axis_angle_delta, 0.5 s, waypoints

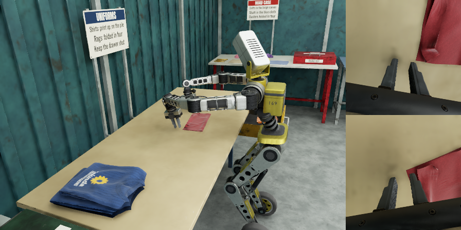R 546 -167 850, -21 12 -97, -98 -1 21, 25. L 527 143 848, -21 -13 -97, -98 -1 22, 22. Base. Camera -182 1711 1620, 40 -84 -37, -91 -41 -5

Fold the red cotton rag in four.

right position: 0.0 1.1 2.8; rotation: -0.13 -0.95 -0.28 0.1; gripper: 2.9
left position: 0.3 0.6 2.9; rotation: 0.03 -0.99 -0.17 0.3; gripper: 2.6
base: 0.0 0.0 0.0
